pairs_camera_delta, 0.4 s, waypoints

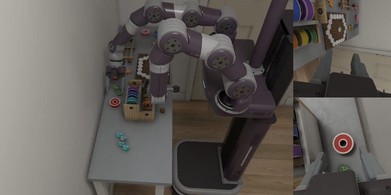R -162 -42 1409, -5 95 30, -99 -8 8, 68. L 30 -84 1247, -5 -33 94, 27 -91 -31, 40. Base. Camera 1106, 0 -66 -75

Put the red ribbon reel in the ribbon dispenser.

R: position x=-5 y=+61 z=+19 rotation rx=+0.0 ry=+0.0 rz=+0.4 | L: position x=-1 y=+0 z=-1 | base forward=+0 left=+0 turn_left=+0.0
